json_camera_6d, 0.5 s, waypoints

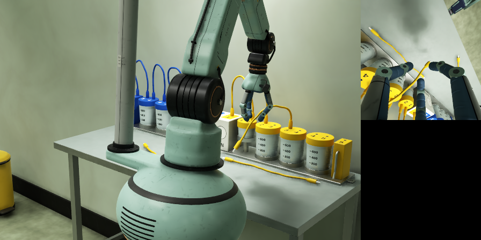R 246 -12 1716, -8 97 24, -95 -15 29, 39, tips 0 -27 147, 24 14 147, -24 14 147. Base. Camera 676, 0 -96 -27
{"arm": {"position": [0.246, -0.012, 1.716], "rotation": [-0.317, 0.204, -0.926, -0.945, -0.146, 0.291], "gripper": 0.039, "thumb": [0.000, -0.027, 0.147], "index": [0.024, 0.014, 0.147], "middle": [-0.024, 0.014, 0.147]}, "base": [0.000, 0.000, 0.000]}

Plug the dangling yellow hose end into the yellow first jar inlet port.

{"arm": {"position": [0.240, 0.009, 1.714], "rotation": [-0.294, 0.196, -0.936, -0.955, -0.099, 0.279], "gripper": 0.039, "thumb": [0.000, -0.027, 0.147], "index": [0.025, 0.014, 0.147], "middle": [-0.024, 0.013, 0.147]}, "base": [0.000, 0.000, 0.000]}
